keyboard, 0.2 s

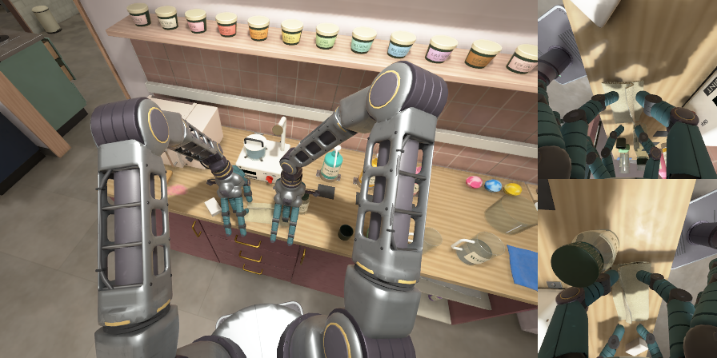R 88 1001 569, 0 100 -1, -21 0 -98, 37, tips 0 -34 232, 37 162 208, 0 32 234, -37 165 206. L -106 1000 601, 33 94 -8, 21 1 98, 36, tips 0 33 232, 37 -162 209, 0 -31 235, -37 -160 210. Camera 1057, 0 80 60, 100 0 0

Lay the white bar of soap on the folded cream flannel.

R> d1 r12 w6 x1 L> d1 r12 w7 ring 0 -1 -1
